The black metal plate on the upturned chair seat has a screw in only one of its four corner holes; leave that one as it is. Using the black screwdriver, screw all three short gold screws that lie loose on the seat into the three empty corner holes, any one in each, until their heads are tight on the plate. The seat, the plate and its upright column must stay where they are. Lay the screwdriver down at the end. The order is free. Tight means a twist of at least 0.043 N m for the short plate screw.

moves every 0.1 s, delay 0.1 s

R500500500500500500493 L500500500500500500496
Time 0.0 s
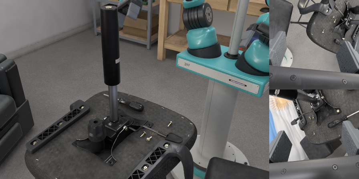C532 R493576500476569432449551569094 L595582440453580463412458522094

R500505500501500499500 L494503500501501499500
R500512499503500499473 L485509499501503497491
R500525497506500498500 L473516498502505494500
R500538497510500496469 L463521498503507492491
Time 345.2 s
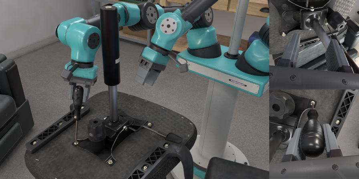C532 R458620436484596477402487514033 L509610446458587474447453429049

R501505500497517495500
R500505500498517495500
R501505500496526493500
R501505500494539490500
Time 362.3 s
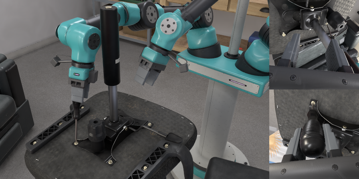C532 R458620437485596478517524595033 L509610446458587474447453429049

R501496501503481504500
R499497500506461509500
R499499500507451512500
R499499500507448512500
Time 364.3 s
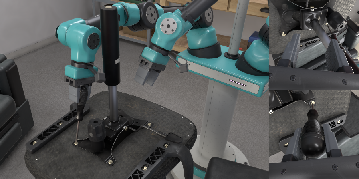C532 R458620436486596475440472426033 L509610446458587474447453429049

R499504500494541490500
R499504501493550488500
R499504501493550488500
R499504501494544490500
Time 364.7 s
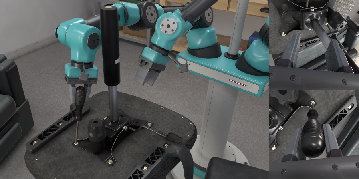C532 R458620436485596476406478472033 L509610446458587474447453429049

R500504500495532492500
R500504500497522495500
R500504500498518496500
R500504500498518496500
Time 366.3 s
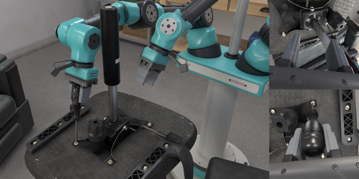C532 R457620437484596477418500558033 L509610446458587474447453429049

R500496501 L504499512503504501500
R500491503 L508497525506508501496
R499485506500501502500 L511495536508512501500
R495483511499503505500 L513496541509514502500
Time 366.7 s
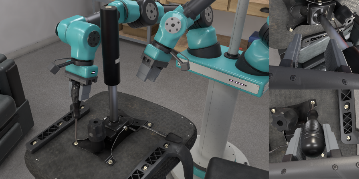C532 R457618437484596477419500558033 L511610454455588482442456431045

R486483521498506509500 L512496536508512502500
R475485530496508514500 L508498526506508501500
R468487535493508517500 L505499515504505500500
R466489537491507518500 L502499506
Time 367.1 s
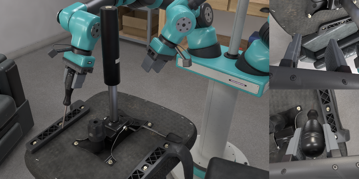C532 R449611447466591475425490566033 L516608467451587498433461437045

R470491541489505517500 L500500501
R478492544488502515500
R496495543487497511500
R517500540488492506500
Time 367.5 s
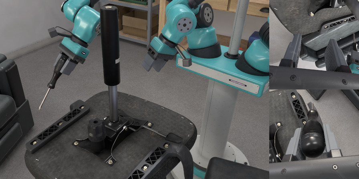C532 R438608465445574462432485572033 L516608468451587500432462437045

R533503535487488503500
R540505529486486500500
R538505523488487497500
R530504517491490496500
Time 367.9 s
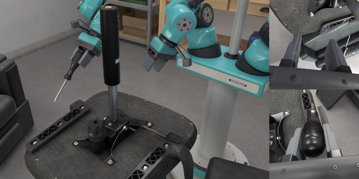C532 R452609480451562439420497560033 L516608468451587500432462437045

R523504513493493496500
R522504512493494496500
R525505513492492494500
R537506516489487492500
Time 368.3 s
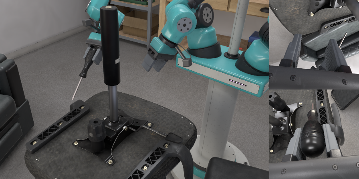C532 R462610486462557427414508551033 L516608468451587500432462437045

R548507513487482489500
R551508505486479486500
R550509493487477485500
R546509483489476486500
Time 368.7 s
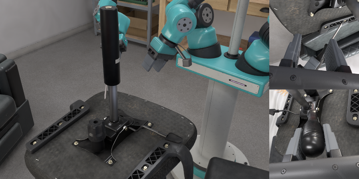C532 R482613490494546411408531523033 L516608468451587500432462437045

R543508476491475486500
R540508474492474486500
R534507477494476488500
R526505483497481491500
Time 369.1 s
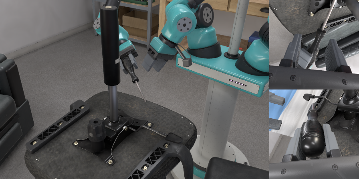C532 R500617481535531412415551484033 L516608468451587499432462437045

R518503489498487494500
R509502494499494497500
hold
hold
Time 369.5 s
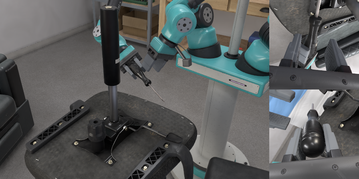C532 R507618477551526418423556470033 L516608468451587500432462437045

L495510501500499500493
L490520501
L490521501501499500500
L493514501501499500496
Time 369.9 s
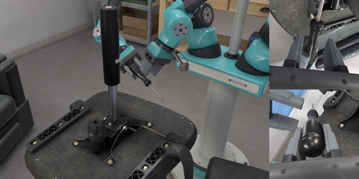C532 R507618477551526418423556470033 L513614468452587499433462436038

L493512501
L494510500
L495508500
L497505500
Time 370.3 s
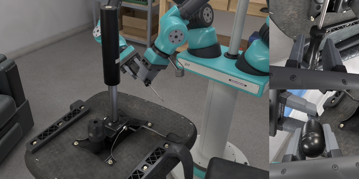C532 R507618477551526418423556470033 L510619468452588500433463436034

L498503500
hold
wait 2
L500500500500500500466
hold
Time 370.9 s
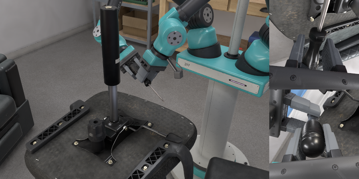C532 R507618477551526418423556470033 L510620468452588500433463436034

hold
hold
hold
hold
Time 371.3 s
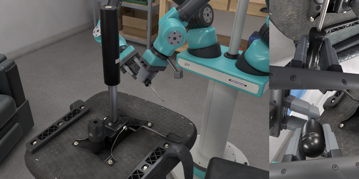C532 R507618477551526418423556470033 L510620468452588499433463436024

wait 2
R500500500500500500510
R499500500500500499516
L499499500
L499499500
hold
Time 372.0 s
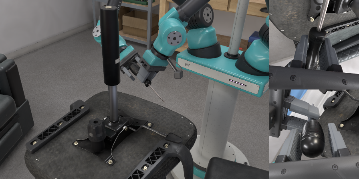C532 R507618477551526418423557470049 L509620468452588499433463436024

R500500501
R495497509
R488494519501500501500
R481492531503500502500
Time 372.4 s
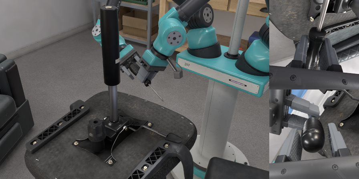C532 R505617480551526418423557470049 L509620468452588499433463436024

R476492540507500504500 L500501501
R472496545513500508500 L500510503500498496500
R473500544518499511500 L500522505500496492500
R478502536517500510500 L499536508498493488500
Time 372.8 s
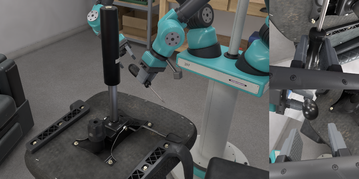C532 R494615497548541423419553477049 L509623469455590499433466434024

R483502526513500508500 L498546510496491486500
R491502513507500505500 L498550510494489487500
R497501504 L499547507493489489500
L500540505495492493500
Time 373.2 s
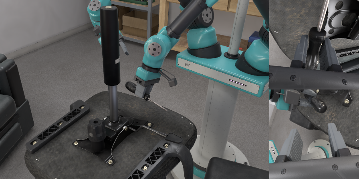C532 R488615506543557430413548485049 L509643473475596488437474427024

L500528502
L500515500500499500500
L500504500
L500499501500500500500
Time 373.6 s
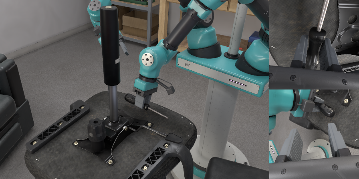C532 R488616506543557430413548485049 L508653474480597484440474425024

L500499500
hold
L500502500
L500505500501500499500
L500506500502500498500
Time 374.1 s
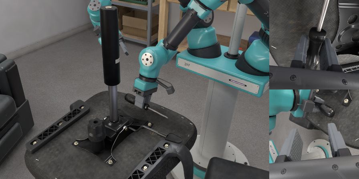C532 R488616506543557431413548485049 L508653474480597483440474425024

L500505501502500498500
L500505501
L500505500501500499500
L500505500501500499500
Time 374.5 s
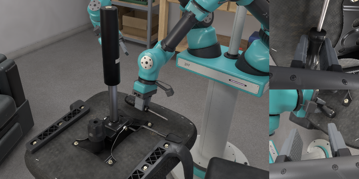C532 R488616506543557431413548485049 L508656474482597486439478424024

L500505500
L500505500
L500504500
L500504500
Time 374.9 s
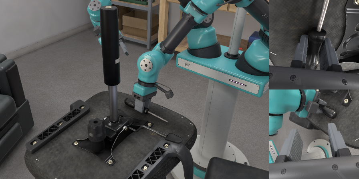C532 R488616506543557431413548485049 L508658474483598487439479424024

L500500500
hold
hold
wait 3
L500500500500500500510
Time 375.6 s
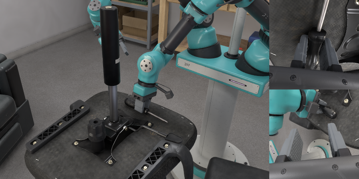C532 R488616506543557431413548485049 L508658474483598487439479424024

L500500500500500500507
hold
hold
L500500500500500500503
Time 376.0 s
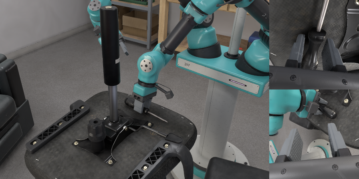C532 R488616506543557431413548485049 L508658474483598487439479424034

hold
hold
L501494500
L503483502500500500503
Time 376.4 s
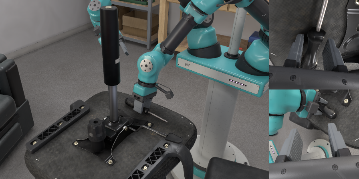C532 R488616506543557431413548485049 L509658474483598487439479424037

L509471503499500500500
L517463503498500501500
L524459501497499503500
L530459499496499504503
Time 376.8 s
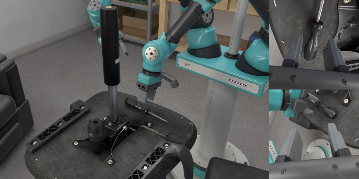C532 R488616506543557431413548485049 L514645475482597485439476424040

L533463498496500503500
L534464498496500503500
L529470499496500503500
L523476499497500502500
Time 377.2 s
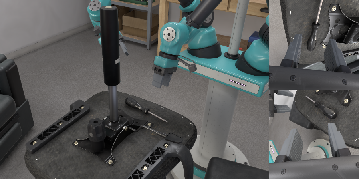C532 R488616506543557431413548485049 L528628475476595478441468426043

L513486499
L505494500
L501499500500500500500
hold
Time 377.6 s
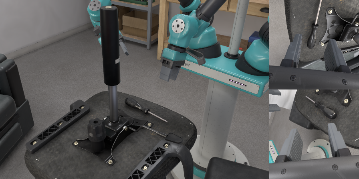C532 R488616506543557431413548485049 L533623475475594477442466426043

hold
hold
hold
hold
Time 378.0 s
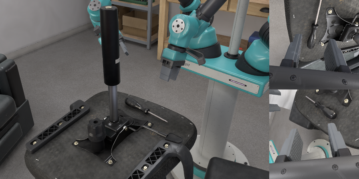C532 R488616506543557431413548485049 L533623475475594476442466426043

hold
hold
hold
hold
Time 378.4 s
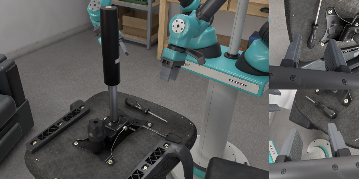C532 R488616506543557431413548485049 L533623475475594476442466426043

done
